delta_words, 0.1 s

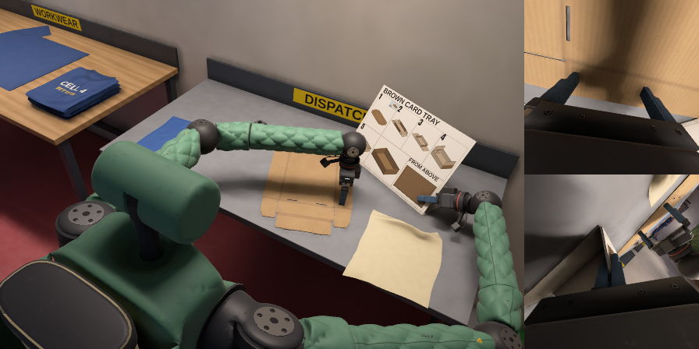R 572 1008 1050, -66 46 60, -75 -49 -45, 3. L 311 1038 1115, -1 100 0, 18 0 98, 110. Base. Camera 1054, 1 65 76, 100 -2 0

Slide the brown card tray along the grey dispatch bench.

R left 12 away 3 tipaway 1 ccw 1 tipleft 1 close 3 L right 5 down 11 near 2 ccw 1 tipright 1 B500500500
